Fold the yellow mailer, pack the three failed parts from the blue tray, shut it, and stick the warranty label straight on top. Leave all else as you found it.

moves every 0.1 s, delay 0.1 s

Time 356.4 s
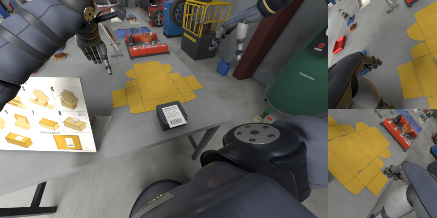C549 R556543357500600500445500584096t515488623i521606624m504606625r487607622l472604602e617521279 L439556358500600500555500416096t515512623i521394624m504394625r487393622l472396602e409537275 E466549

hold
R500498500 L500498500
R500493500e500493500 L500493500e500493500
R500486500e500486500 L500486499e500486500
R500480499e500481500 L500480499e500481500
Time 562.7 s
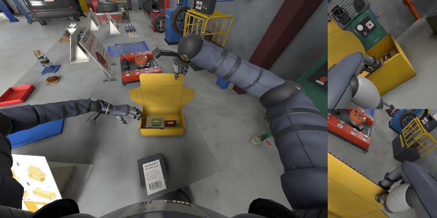C549 R515577371500599513500487599000t515540623i522552625m507552625r487552622l472550609e586557311 L452636344544590500410544500096t515509624i521397625m504397626r487396622l472398603e379563289 E500549

Rt507539476m503489494
Li500505501
Lm500506500
R499501500502501500500m499487493
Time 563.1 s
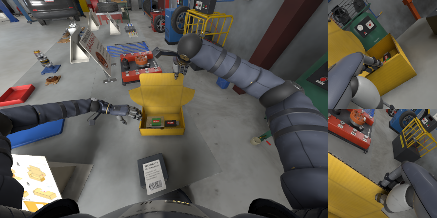C549 R515577371500599513499487599000t516540623i521552625m506552625r487552622l472550609e586557311 L452636344545590500410545500096t515509624i521398625m504397626r487396622l472398603e379563289 E500549

R499501500506501501500 Li500504501
R499501499509500501500
R499501499510500500500 Li500503500m499504501
R499501498512501500500e506502497
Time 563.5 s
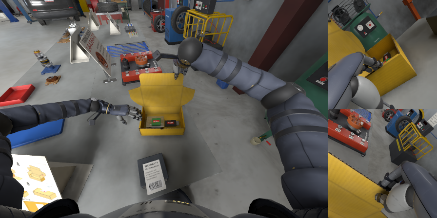C549 R515577371500598521499479598000t516540623i522552625m506552625r487552622l472550609e588558310 L452636344545589500411545500096t515509624i521399626m504398625r487396622l472398603e379563289 E500549

R499502496515501500500r502490495 Li500502500
R499503494518501500500 Li500502500m500504501
R499503493519501501500 Li500501500m500504501
R500504492519501501500t505538477m499486492 Li500500499m500503501
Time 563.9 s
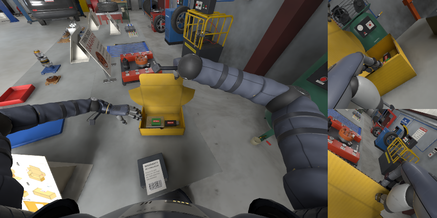C549 R515577370501591542499458591000t516541623i522552625m506552625r487553623l472550609e592560308 L452636344545589500411545500096t515509624i521399626m504398625r487396622l472398603e379563289 E500549

R499505490519500500500 Li500499499
R499506489520500500500 Li500498499
R499508489520501501500e503516495 Li500498498
R499512490520501501500e501517495 Li501497498
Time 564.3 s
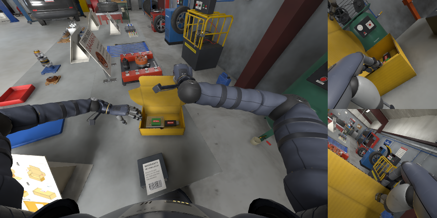C549 R515578366500575566499434575000t516541623i522553625m507552625r488553623l472550609e595567305 L452636344544590500410544500096t515509624i521397625m504397625r487396622l472398603e379563289 E500549

R499515490520501500500e500520495 L499506500i501497498
R499519491519501500500e500524494 Li501497498m501504501
R499524492519500500500t506537478m498485490r502487493e497524494 Li501497498m501505501
R499529495518500500500e495524494 Li501496498
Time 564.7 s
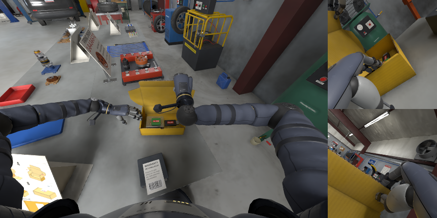C549 R515580361500552585500415552000t516542623i522553625m507553626r487554623l472550609e596574303 L452636345544590501410544500096t515509624i521396625m503396625r487396622l472398603e379563289 E500549

R499533499518501501500e492525495 Li501496498
R499533503518501501500m501486492r501490495e489524496 Li501496498
R499533505518501500500m501487494e487523497 Li501496498
R500532507518500500500e484522498 Li501496498m501506501
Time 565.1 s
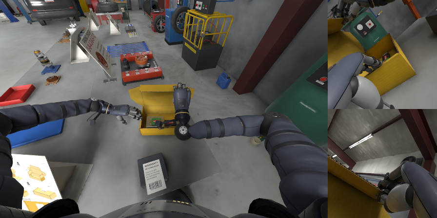C549 R515590359500526597500403526000t515540623i522552625m503552624r488552621l472550609e593584301 L452636345544590501410544500096t515509624i521395624m504395625r487396622l472398603e379563289 E500549

R500531511517500501500e482520499 Li501495498
R500529512512500501500 Lm501507501
R500524511507500500500t506540475m504486493r501494497 Li501495498
R500519507502500500500
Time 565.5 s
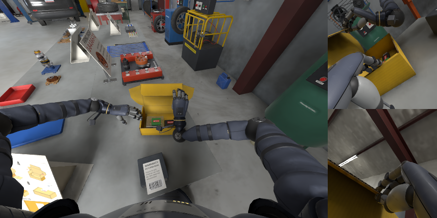C549 R515597363500496600500400496000t515540623i522553625m501555626r487553622l472550609e587591301 L452636345544590501410544500096t515509624i522394624m504395625r487396622l472398603e379563290 E500549

Li500498499
Li499503501m501507501
R500512503 Li499504501
Lm501507501
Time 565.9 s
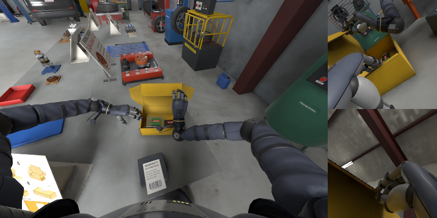C549 R515598364500490599500401490000t515541623i522554625m500556626r486554622l472550609e584592301 L452636345544590501410544500096t515509624i521395624m504396625r487396622l472398603e379563290 E500549

Li500502501
R500506499492500500500t503522491i499488495m503491497r501496499 Li500502501m501507502
R500496492488500500500t500501500i500499500m500499500r500499500
R500488487486500501500t500498500i500501500m500502500r500502500l500502500
R499482486486500501500t500497500i500502500m499503500r500503499l500503500e514488499 Li499503501
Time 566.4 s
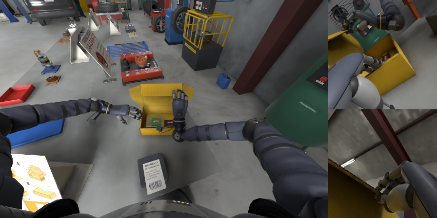C549 R515597362500496600499400496000t515540624i522555626m501556626r486554623l472550609e587591300 L452636345544590500410544500096t515509624i522395625m504397625r487396622l472398603e379563289 E500549

R497481488488500500500t500497499i500504499m499505499r500505500l500505500e509488501 Li499504501
R495485491491500499500t500492500i500508499m499508499r499510499l500512500e504492502 Lm500506502
R493489494493500500500t500484500i500517499m502510499r500513500l499519500e499495503 Li499504501
R492491496494500500500t500477501i499522500m501517500r501520500l501525500 Li499504501
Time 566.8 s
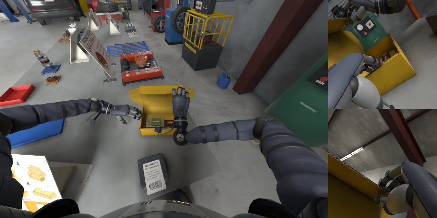C549 R513590356500513599500401513010t515536623i522559625m500561625r486560622l471556609e591587300 L452636345544590500410544500096t515509624i521396625m504397625r487396622l472398603e379563289 E500549

R491490496493500500500t500474501i499525500m502520500r499523500l501529499
R492490496492500500500t500472501i499525501m502524501r501528499l500523498 L499505499i499504501
R494490497490499500500t500476500i500525499m503529500r501528499l500521494 Lm500507501
R496490499487499499500t500481498m502523500l501512495 Li500504502
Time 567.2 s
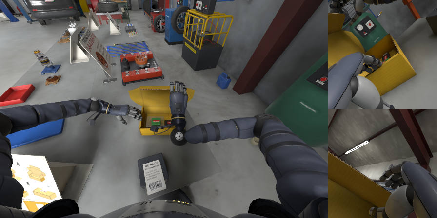C549 R510586353500523597500403523065t515507625i521589626m502584626r486587622l472590609e590586302 L452636344544590500410544500096t515509624i521396625m504396626r487396622l472398603e379563289 E500549

R497489500484498499500r501510500l501509496 L499501500
R498488501482497499500i500503499l500506497e505484504 L499494500m500506501
R499488502481497499500i500501500e506481505 L500486500i500503501
R499488501481497499500e505481505 L500478500
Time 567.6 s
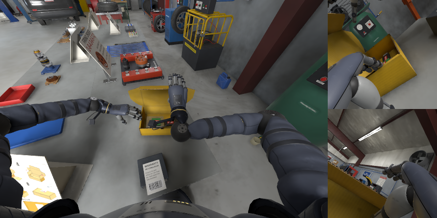C549 R508582353497545589498411545096t515488623i521605624m504607626r487607622l472602603e591581303 L452635344543590500410543500094t515509624i521400626m504400626r487396622l472398603e378562288 E500549

R499489500482496499500 L500474500i500496499m500496499
R501490500484494498500 L500473501i500496499m500494499e497483498
R503492501486492498500t500503501i500498501m500499500r500497500l500498501 L501474501
R506494503489489498500t500514503i500493502m500496500 L501474502
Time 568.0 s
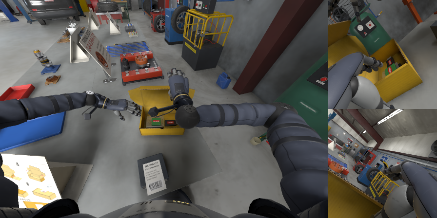C549 R508578352493567574492426567096t515488623i521606624m504607626r487607622l472605602e594573304 L452624344542591500409542500096t515510624i521399626m504399626r487396622l472398603e377555287 E500549

R509496502492486497500t500505502i500498501m500498500 L501474502
R511497502494484497500t500499500m500498500 L501474502
R512499502495482498500 L502474502500499500500
R513499503496481498500 L502474503
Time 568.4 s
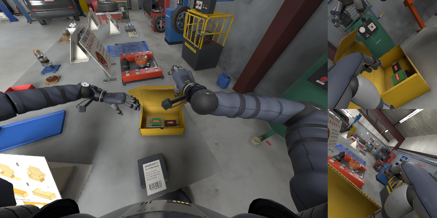C549 R511577353483577561475436573094t515494625i521602625m504604626r487603622l472603603e605567298 L452613345542591500409542500096t515510624i521397625m504397626r487396622l472398603e376550285 E500549

R513499503497481498500e529483474 L501475504
R512500503497481498500e523482477 L501475503
R512500503497481497500e519479480 L501475503500499500500
R512500503496481497500 L501474503e500488498
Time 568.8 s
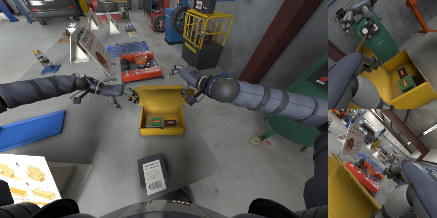C549 R515576354470581550453442566096t515491624i521603625m504604626r487603622l472603603e618560287 L453602347542591500409542499096t515510624i521397625m504397626r487396622l472398603e375545284 E500549

R511499503496483498500 L501477503e501488499
R509499503497487499500 L501482503
R508500503498489499500 L501487503
R508500503498489498500 L502487503
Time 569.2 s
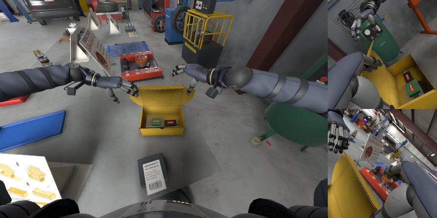C549 R519576354462584538436446555096t515491624i521603625m504604626r487603622l472603603e622549282 L453592348542591501409542498096t515510624i521397625m504397626r487396622l472398603e375541284 E500549

R508500504498489498500e501498499 L502488504
R507500503498488498500e499514503 L502489505500501500500
R507501503497487498500 L503489507500502500500
R507502505497484498500 L505489509500502500500
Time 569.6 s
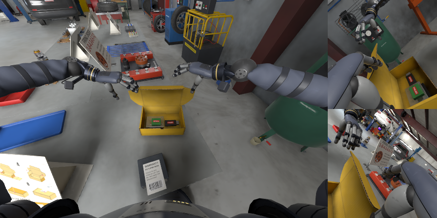C549 R523576355459586529426450545096t515491624i521603625m504604626r487603622l472603603e622548281 L454587350542591501409542499096t515510624i521397625m504397626r487396622l472398603e376539285 E500549

R507502507498482498500 L506489511500503500500
R506505510498481498500 L508494513500504500500
R504507512499481498500 L509499516500505500500
R502510515499481498500 L510502518500506500500
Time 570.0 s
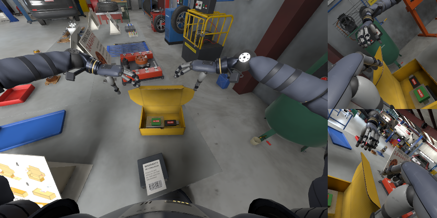C549 R526577358456589514415454526096t515491624i521603625m504604626r487603622l472603603e618555287 L457582354542591499409542503096t515510624i521397625m504397626r487396622l472398603e381537290 E500549

R501511517500481497500 L511502519500506500500
R501511518500481497500e468503527 L511504521500507501500
R501512518500481497500e462499530 L512506522500508501500
R501512518500481497500e457499529 L513508522500508501500
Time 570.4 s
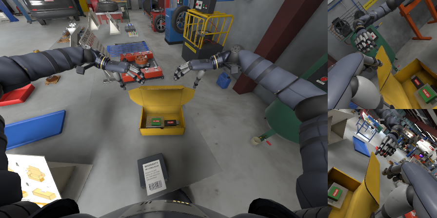C549 R527582364456590501410456501096t515491624i521603625m504604626r487603622l472603603e606559298 L461583362541591494410542512096t515510624i521397625m504397626r487396622l472398603e391539300 E500549

R500511516500483498500e457496525 L512508519500507500500
R500506509500490498500e472496515 L507505511
hold
hold
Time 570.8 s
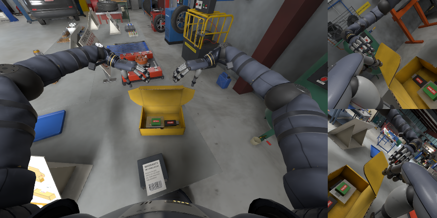C549 R527586370460591491411459480096t515491624i521603625m504604626r487603622l472603603e590558308 L466587370540591490411542520096t515510624i521397625m504397626r487396622l472398603e404543308 E500549

hold
hold
hold
R500501501 L499500501
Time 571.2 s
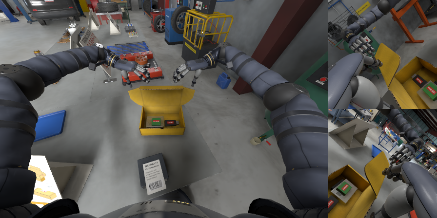C549 R527586370460591491411459480096t515491624i521603625m504604626r487603622l472603603e590558309 L466586370540591491411541520096t515510624i521397625m504397626r487396622l472398603e404543309 E500549

R501500500 L499500501
L500500500
hold
hold
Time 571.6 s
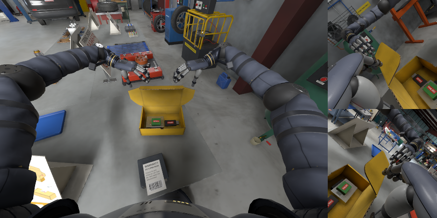C549 R527586370460591491411459480096t515491624i521603625m504604626r487603622l472603603e590558309 L466587370540591491411541520096t515510624i521397625m504397626r487396622l472398603e405543309 E500549

R500503500 L500502500
R499514502 L499513501500499500500
R498524504500500501500 L498524502500498500500
R498521504 L498522502
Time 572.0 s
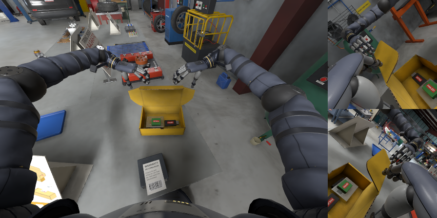C549 R527590371460591491411459480096t515491624i521603625m504604626r487603622l472603603e589560309 L466590371540591491411541519096t515510624i521397625m504397626r487396622l472398603e405545310 E500549

R500512502 L499512501
R500508500 L500509499
R500508499500501499500i499498501 L501509499500499501500
R500507497500507499500i499497501 L501509497500493501500i500503501
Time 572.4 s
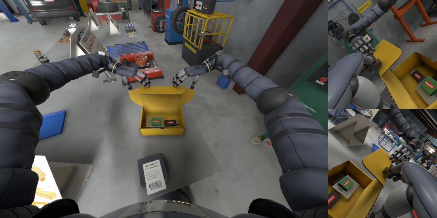C549 R527595372459591491412458480096t515491624i522606624m503604626r487603622l472603603e588563310 L465595371542590492411543519096t515510624i521395624m504394625r487396622l472398603e404548310 E500549

R500507495499514499500t500501500i499495501m501497499r500499500l500499501e534505481 L500508495500486501500t500498500i500504501m500505500r500502500l500501501
R500507492499517499500t500507502i499497501m501497500e537503479 L500507492499482501500t500494502i500502501m500504501
R500506491499518500500t501517503i499493502m500494501r500497500l501497502e535503477 L501506491499482501500t501486503i499506502m499507502r500503500l500502502
R499506492500517500500t502530503i499487503m500490502e530503478 L502506492500483501500t502475503i499511503m499511502
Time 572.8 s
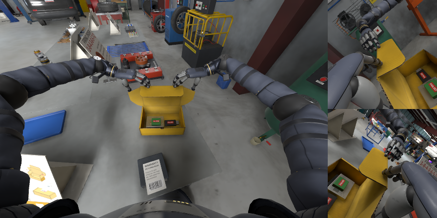C549 R527595369457590499410457498096t513493624i522603625m504605624r488603622l472602604e599564304 L465595369544590500410544500096t513508624i522396625m505392624r487398622l472398604e394546304 E500549

R497505493500516500500t504540500i499480503m500487501r500497500l500497501e525500480 L503505493500484501500t503466501i499517504m499514502r500504500l500503501
R496506493499516500500t505543496i498476504m500484501r500498500e521497483 L504505493499484500500t505455496i499525504m500517501
R496506493499516500500t506536493i498477502m500484500r500497500l500499501 L504506493499484500500t506461494i499523503m500516501
R496505494499514500500t507536485i498469498m500470497r500493500l500496502 L504506495499486500500t506465488i498526500m500530498r500504500l500503502
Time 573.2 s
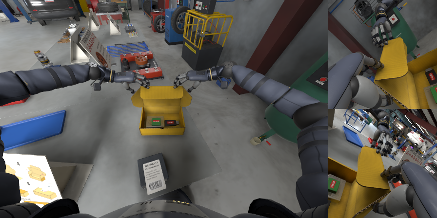C549 R526595366456589510413455519056t512525626i522595627m504598625r488599622l472598605e610565295 L467595365544589511413546480060t512477626i522407628m505398625r487402622l472402605e384544296 E500549

R496505496499511500500t506527487i498470495m501477498r500489500l500494503 L503507497499489500500t506474488i499527496m499525499r500508500l500505503
R497506498500510500500t504510494i499481496m501483498r500492500l500494503 L503507499499490500500t504492494i499516496m499521499r500507500
R495508498499509500500t503489501i498494497m502492499r500493500l501493502 L504509500499490501500t502514502i499502497m500513499r500507500l501507502
R495508498499509500500t503470503i499509499m502502500r500501500l501498501 L505509500499490501500t503531504i499487499m500504500r500501500l501502501
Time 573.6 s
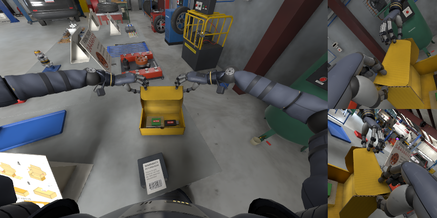C549 R524594365456588519418452532033t511535621i523579626m502586625r488589622l472593608e615563290 L468594364545587519419549467033t512464621i522425626m505407625r487409622l472406608e380543291 E500549

R495508498499509500500t505479503i498501500m502493500r500491500l500494501 L504509500499490500500t504522503i499494500m499513500r500509500l500508501
R495508499499508501500t504476501i498510500m502499500r500499500l499502499 L504508500499492500500t503524501i499489500m499508501r500502500l500501501
R494508500500506501500t504489500i497505500m502495500r500497500l500498500 L504508501499494499500t503511499i499498499m499512500r500503500l500503500
R494508501500505501500t504492500m502495500l500498500 L503508502500495499500i500499500m500511501l500501500
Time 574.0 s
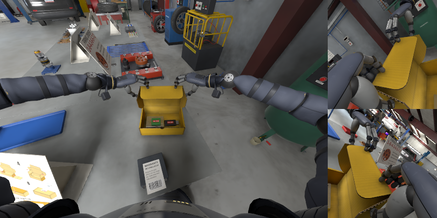C549 R523594364456586525424449541063t514507624i522582625m503587626r488584622l473585610e617561288 L470594364544586526425551458066t514494624i521415625m504410625r487415622l472411609e378542289 E500549

R494507501500504502500t502498500i499500500m502499500r500495500l499502499 L503508501500495499500t502490500i500505500m500503500r500503500l500505500
R494507500500504502500t500511500i500493500m501500500l499500498 L504508501500495498500t501487500m500501500l499501499
R494506500500505502500t500513500m500502500 L504508501500495498500l499499498
R494506500500505502500i501494500 L505507502500495498500t501491500i500505500r500502500l499498498
